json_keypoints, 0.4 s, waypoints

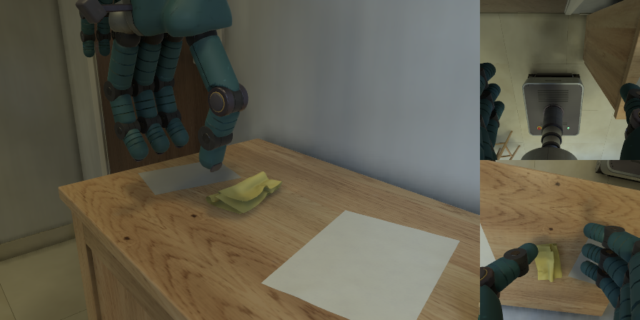R 538 -487 101, 1 0 -100, -18 98 0, 75, tips 0 -53 232, 37 50 234, 0 50 235, -37 50 234. L 650 -60 186, 0 0 -100, 0 -100 0, 202, tips 0 120 232, 37 -117 234, 0 -117 234, -37 -117 234. Camera 252 -995 279, 57 75 -34, 80 -61 -2
{"right": {"points": [536.5, -486.8, 221.3, 546.2, -533.7, 101.6, 529.5, -440.6, 101.1], "thumb": [0.0, -52.7, 232.0], "index": [36.8, 50.4, 234.4], "middle": [0.0, 50.2, 234.6], "ring": [-36.8, 50.4, 234.4]}, "left": {"points": [650.3, -60.4, 306.1, 650.0, -171.0, 185.9, 650.0, 50.7, 186.3], "thumb": [0.0, 119.6, 231.8], "index": [36.8, -116.9, 234.5], "middle": [0.0, -116.9, 234.5], "ring": [-36.8, -116.9, 234.5]}}

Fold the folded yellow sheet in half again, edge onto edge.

{"right": {"points": [486.2, -487.9, 244.4, 498.0, -547.1, 124.7, 476.8, -429.4, 124.1], "thumb": [0.0, -65.2, 232.0], "index": [36.9, 62.9, 234.4], "middle": [0.0, 62.7, 234.6], "ring": [-36.9, 62.8, 234.3]}, "left": {"points": [649.7, -59.9, 306.4, 649.6, -170.7, 186.3, 649.6, 51.0, 186.5]}}
